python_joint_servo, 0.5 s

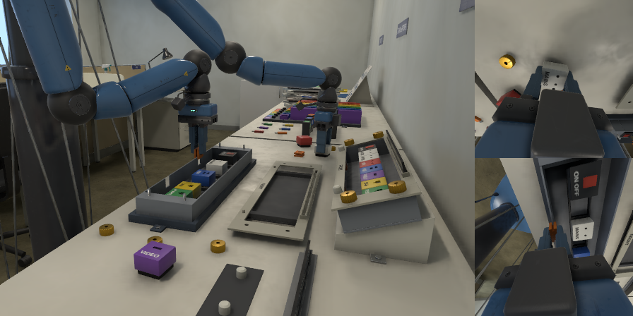R joints -55 4 106 0 -110 -35, 293 92 871, 0 0 -100, 100 0 0, 13. L joints 19 38 48 0 -86 -33, 612 402 829, -1 0 -100, -24 -97 0, 44. Torso joints 713. Base. Camera 664 -804 1118, -27 92 -27, 96 28 2
right.servo_j([-0.967, 0.073, 1.857, -0.004, -1.928, -0.602])
right.gripper.move(0.013)
left.servo_j([0.337, 0.659, 0.836, -0.001, -1.502, -0.577])
left.gripper.move(0.044)
torso.move(0.713)
base.move(0.000, 0.000, 0.000)

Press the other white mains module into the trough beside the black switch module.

right.servo_j([-0.966, 0.067, 1.832, -0.004, -1.896, -0.603])
right.gripper.move(0.009)
left.servo_j([0.337, 0.659, 0.832, 0.000, -1.496, -0.577])
left.gripper.move(0.034)
